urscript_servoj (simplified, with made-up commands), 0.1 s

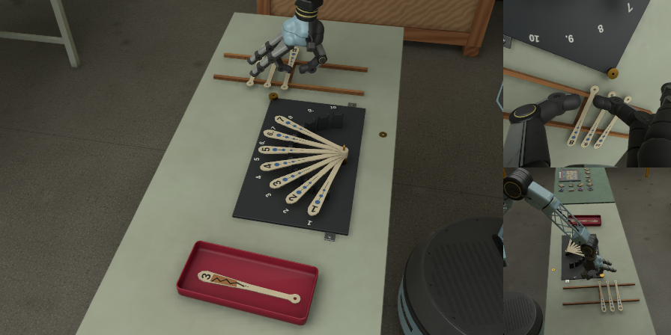R joints 35 37 3 103 7 35 -40, 655 -362 69, 14 2 -99, 99 2 14, 19, tips 0 -22 157, 30 124 157, 0 20 160, -30 125 157. Torso joints 507. Camera 855 937 1008, -3 -70 -71, -100 8 -4
servoj([0.6167, 0.6374, 0.0439, 1.7934, 0.1161, 0.6037, -0.6959])
rq_move(223)
set_thumb([0.000, -0.022, 0.157])
set_index([0.030, 0.124, 0.157])
set_middle([0.000, 0.020, 0.160])
set_ring([-0.030, 0.125, 0.157])
set_torso([0.507])

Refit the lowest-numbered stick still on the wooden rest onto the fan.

servoj([0.6189, 0.6919, -0.0057, 1.7251, 0.1356, 0.6056, -0.6121])
rq_move(222)
set_thumb([0.000, -0.023, 0.157])
set_ring([-0.030, 0.124, 0.157])
